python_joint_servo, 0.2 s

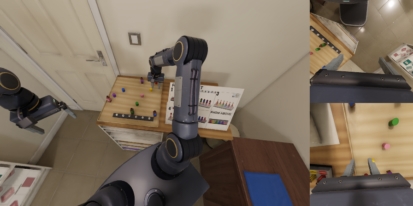R joints 15 36 -6 85 -19 53 34, 503 -384 115, 0 0 -100, 69 73 0, 40. L joints -16 13 4 95 -20 80 25, 413 167 324, 0 0 -100, 0 100 0, 110. Torso joints 587. Base. Head -35 55. Camera 32 -42 740, 47 -33 -82, -58 -82 0
right.servo_j([0.264, 0.637, -0.108, 1.481, -0.332, 0.930, 0.597])
right.gripper.move(0.040)
left.servo_j([-0.275, 0.224, 0.069, 1.664, -0.351, 1.389, 0.431])
left.gripper.move(0.110)
torso.move(0.587)
base.move(0.000, 0.000, 0.000)
head.move(-0.615, 0.961)

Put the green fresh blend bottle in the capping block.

right.servo_j([0.158, 0.618, -0.113, 1.583, -0.356, 0.888, 0.693])
